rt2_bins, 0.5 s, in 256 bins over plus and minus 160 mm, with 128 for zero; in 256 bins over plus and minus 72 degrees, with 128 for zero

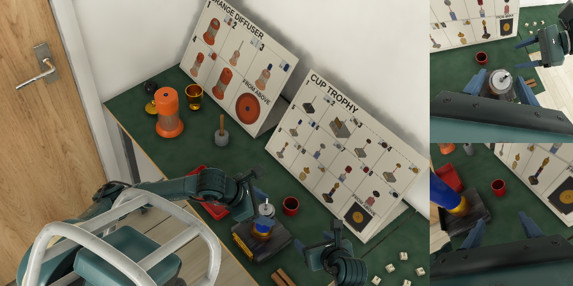R 534 -107 837, 43 60 -68, 81 -58 0, 71. L 490 18 927, 48 -46 -74, -70 -72 0, 64. Base. Camera -76 -254 2021, 48 37 -80, 61 -79 0

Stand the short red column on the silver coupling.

0 153 158 134 128 129 128 105 109 150 142 128 128 128 106 128 128 128
